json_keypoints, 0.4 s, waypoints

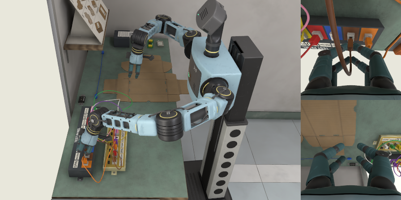R 379 -232 182, 15 -1 -99, 11 99 0, 28, tips 19 -22 131, 19 22 131, -19 22 131, -19 -22 131. L 640 210 99, 40 -7 -91, 9 100 -4, 5, tips 19 9 130, 19 -12 130, -19 -4 128, -19 5 128. Base. Camera 503 1174 1173, -12 -76 -64, -99 13 4
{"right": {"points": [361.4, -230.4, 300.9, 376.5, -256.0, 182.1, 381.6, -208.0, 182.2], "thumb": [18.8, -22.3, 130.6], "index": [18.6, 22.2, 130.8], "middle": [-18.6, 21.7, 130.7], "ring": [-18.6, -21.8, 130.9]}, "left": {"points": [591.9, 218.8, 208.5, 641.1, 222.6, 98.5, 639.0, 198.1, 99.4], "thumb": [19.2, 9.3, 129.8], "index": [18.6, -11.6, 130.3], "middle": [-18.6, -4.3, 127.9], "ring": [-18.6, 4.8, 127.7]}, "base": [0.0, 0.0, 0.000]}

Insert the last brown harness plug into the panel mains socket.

{"right": {"points": [361.3, -231.4, 301.7, 376.5, -256.4, 183.0, 381.5, -209.5, 183.1], "index": [18.6, 21.5, 130.7], "middle": [-18.6, 22.0, 130.7], "ring": [-18.6, -21.5, 131.1]}, "left": {"points": [592.1, 219.4, 194.8, 641.2, 220.8, 84.9, 639.5, 200.9, 85.7], "thumb": [19.2, -20.8, 110.7], "index": [18.6, 32.3, 91.4], "middle": [-18.6, 31.2, 96.1], "ring": [-18.6, -30.2, 96.9]}, "base": [-0.1, 0.1, 0.000]}
